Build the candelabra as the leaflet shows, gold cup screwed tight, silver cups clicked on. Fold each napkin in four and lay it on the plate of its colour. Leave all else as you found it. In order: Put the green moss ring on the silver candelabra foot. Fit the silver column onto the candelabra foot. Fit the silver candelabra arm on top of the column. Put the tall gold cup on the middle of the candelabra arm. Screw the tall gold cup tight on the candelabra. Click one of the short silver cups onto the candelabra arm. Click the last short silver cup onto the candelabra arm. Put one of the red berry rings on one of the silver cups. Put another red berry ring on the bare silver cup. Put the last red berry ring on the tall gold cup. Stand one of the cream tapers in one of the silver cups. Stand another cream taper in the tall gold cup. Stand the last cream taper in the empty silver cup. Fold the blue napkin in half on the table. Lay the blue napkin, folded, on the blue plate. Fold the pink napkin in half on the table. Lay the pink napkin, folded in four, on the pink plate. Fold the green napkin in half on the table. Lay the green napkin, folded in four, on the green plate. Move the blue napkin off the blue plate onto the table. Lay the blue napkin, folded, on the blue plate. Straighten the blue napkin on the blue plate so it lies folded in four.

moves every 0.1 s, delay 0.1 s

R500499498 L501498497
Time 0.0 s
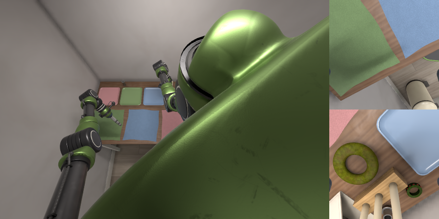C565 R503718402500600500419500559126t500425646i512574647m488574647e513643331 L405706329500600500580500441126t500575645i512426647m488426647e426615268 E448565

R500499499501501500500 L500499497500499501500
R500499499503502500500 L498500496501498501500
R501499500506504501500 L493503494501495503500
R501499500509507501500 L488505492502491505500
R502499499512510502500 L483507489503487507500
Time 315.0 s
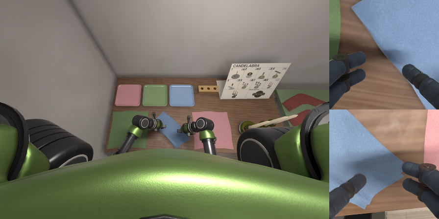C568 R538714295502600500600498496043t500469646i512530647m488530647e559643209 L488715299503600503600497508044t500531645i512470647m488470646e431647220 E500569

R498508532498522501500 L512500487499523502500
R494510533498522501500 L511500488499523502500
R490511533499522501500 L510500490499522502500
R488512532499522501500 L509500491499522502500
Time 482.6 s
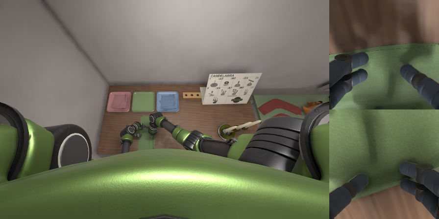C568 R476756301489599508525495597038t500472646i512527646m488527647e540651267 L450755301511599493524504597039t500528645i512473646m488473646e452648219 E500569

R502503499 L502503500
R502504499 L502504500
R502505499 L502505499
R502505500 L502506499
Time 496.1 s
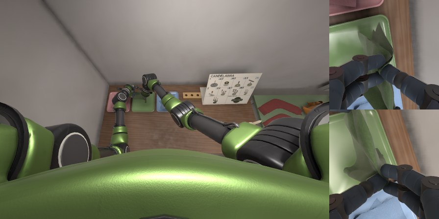C568 R460717374481588543525462589000t500494643i512505645m488505645e523634299 L436715373504591541526460588000t500504641i512493644m488494644e446654252 E500569

hold
Re503516496 L501498499e500513500
R501497499e503518496 Le500515499
Re504522496 Le500518498
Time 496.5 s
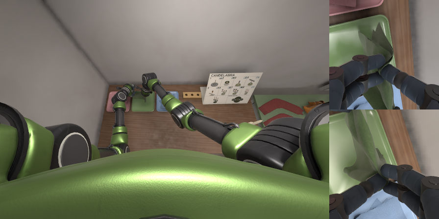C568 R460715374481588543525462589000t500494643i512505645m488505645e524634298 L436713373504591541526460588000t500504641i512493644m488494644e446653251 E500569

Re503523496 Le500520499
Re503525496 Le500522499
Re503527497 Le500524499
Re502528497 Le500526500
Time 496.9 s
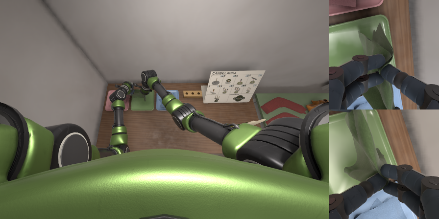C568 R461709374481588543525462589000t500494643i512505645m488505645e525636296 L436707373504591541526460588000t500504641i512493644m488494644e446654250 E500569

Re502529498 Le500527500
Re502529499 Le500528501
Re501529499 Le500528502
Re501528500 Le500528502
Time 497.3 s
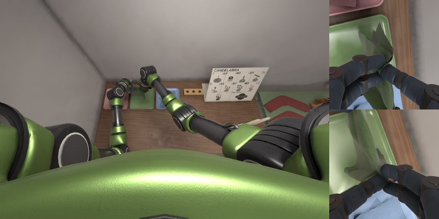C568 R461699374481588543526462589000t500494643i512505645m488505645e526636295 L436697373504591541526460588000t500504641i512493644m488494644e447652250 E500569

Re500527501 Le499528503
Re500527501 Le499528504
Re499527502 Le499528505
Re499527502 Le499528505
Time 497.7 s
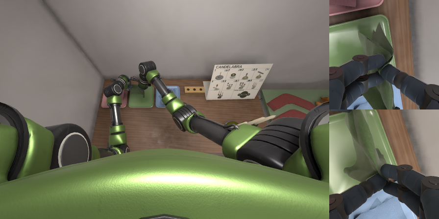C568 R461690374481588543526462589000t500494643i512505645m488505645e526636295 L436688373504591541526460588000t500504641i512493644m488494644e447652250 E500569

Re499526503 Le499528506
Re498525503 Le499528507
R501500499e498523504 Le499526507
Re498520504 L500499499e499523507
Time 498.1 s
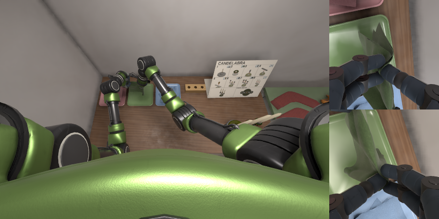C568 R460680374481588543526462589000t500494643i512505645m488505645e526635296 L436679373504591541526460588000t500504641i512493644m488494644e446652252 E500569

Re498517503 Le499519506
Re498514503 L501500499e499516506
Re499512503 L501500499e499514505
Le499511505
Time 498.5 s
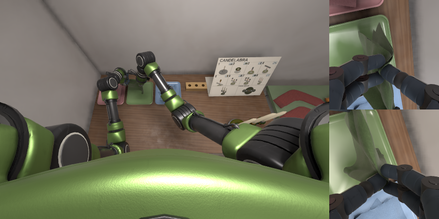C568 R460674374481588543526462589000t500494643i512505645m488505645e525635296 L436672373504591541525460588000t500504641i512493644m488494644e446653254 E500569

hold
R501500499
hold
hold
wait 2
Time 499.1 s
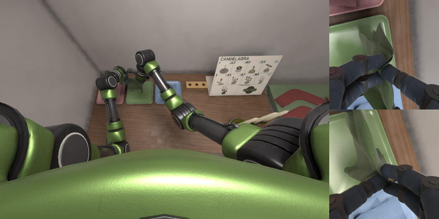C568 R460672374481588543526462589000t500494643i512505645m488505645e525635297 L436670373504591541526460588000t500504641i512493644m488494644e446653255 E500569

R502500501 L501500501
R502500503501500501500 L501500503
R502501507 L501500506501501501500
R502502510501500501500 L501500510
R502503516501500502500 L501501515502500502500
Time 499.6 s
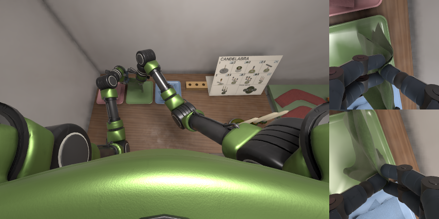C568 R461672375480588543526462589000t500494643i512505645m488505645e525635297 L436670375503591541526459588000t500504641i512493644m488494644e445653255 E500569

R502504520502500502500 L501501520502500502500
R502504524502500502500t500511495i500492497m500490496 L502501524503500502500
R503504526503500503500t500514492i500489495m500488494 L502501527503500502500
R503505528503499503500t500518490i500487493m500486493 L502501527503499503500
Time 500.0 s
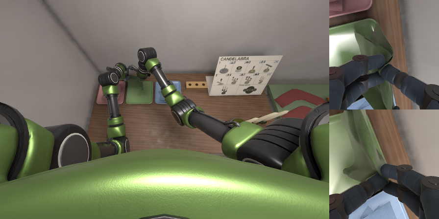C568 R461674381479587545526461588000t500494643i512504645m488505645e524633301 L436671381502590543527458587000t500504641i512493644m488494644e445653260 E500569

R503505528503499503500t500521488i500485492m500483491 L502501528503499503500
R503505529503499503500t500523486i500482491m500481490 L502501528503499503500
R503505529503500503500t500525483i500480489m500479488 L502501529503500503500
R503505528503500502500 L502501529503500503500
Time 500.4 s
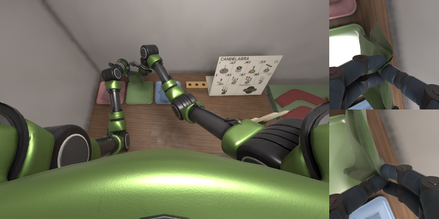C568 R461676392475585547527459587000t500494643i512504645m488504645e524629306 L436672391498589546528457586000t500504641i512493644m488494644e444652267 E500569

R503505528503500502500 L501501528503500503500
R503504527503500502500 L501501527503499502500
R503504525503499503500 L501500525503499502500
R503504521 L501500521
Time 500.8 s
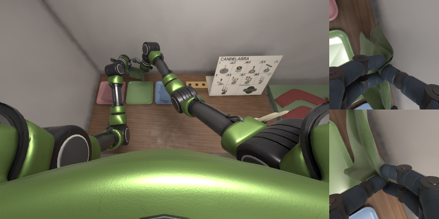C568 R461678401473583550528457586000t500494643i512504644m488504645e523623312 L436672401496588548529455585000t500504641i512493644m488494644e444650274 E500569

R503503517502500502500 L501500516502500502500
R503502511 L500500511
R502501507501500501500 L500499507
hold
